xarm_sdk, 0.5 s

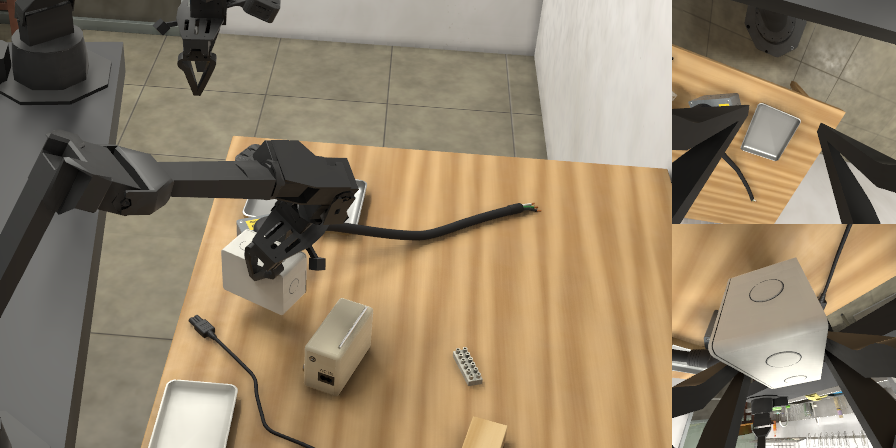R 422 -177 111, -40 33 -85, -61 -79 -2, 55. L 336 107 233, -1 3 -100, 6 100 3, 66. Camera 379 -1346 1035, 9 80 -59, 100 -9 4
right.set_servo_cartesian([422.2, -177.0, 111.1, -178.7, 31.5, -37.2])
right.set_gripper_position(707)
left.set_servo_cartesian([336.5, 106.8, 232.8, 178.5, -0.4, 176.7])
left.set_gripper_position(850)

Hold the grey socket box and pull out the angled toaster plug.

right.set_servo_cartesian([405.6, -165.0, 64.4, -179.4, 31.6, -29.8])
right.set_gripper_position(574)
left.set_servo_cartesian([336.4, 106.8, 232.9, 178.5, -0.5, 176.8])
